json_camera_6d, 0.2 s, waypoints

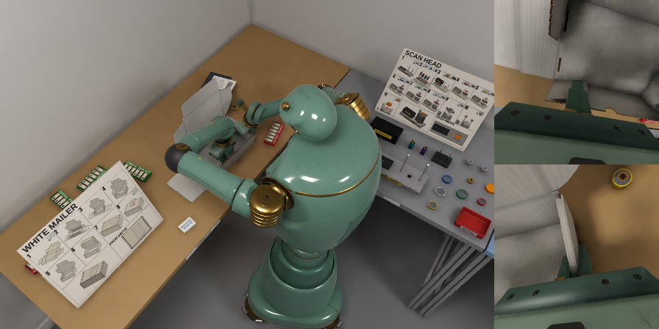R -36 -147 1864, -38 27 88, 63 -62 46, 9. L -99 -19 1726, -3 57 82, 61 -64 47, 0. Base. Camera 2301, 0 -59 -81
{"right": {"position": [-0.036, -0.147, 1.864], "rotation": [-0.677, -0.733, -0.067, 0.629, -0.623, 0.464], "gripper": 0.009}, "left": {"position": [-0.099, -0.019, 1.726], "rotation": [-0.790, -0.517, 0.330, 0.612, -0.639, 0.466], "gripper": 0.000}, "base": [0.000, 0.000, 0.000]}

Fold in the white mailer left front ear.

{"right": {"position": [-0.037, -0.144, 1.869], "rotation": [-0.671, -0.738, -0.070, 0.633, -0.620, 0.463], "gripper": 0.008}, "left": {"position": [-0.129, -0.018, 1.726], "rotation": [-0.790, -0.515, 0.332, 0.612, -0.640, 0.464], "gripper": 0.000}, "base": [0.000, 0.000, 0.000]}
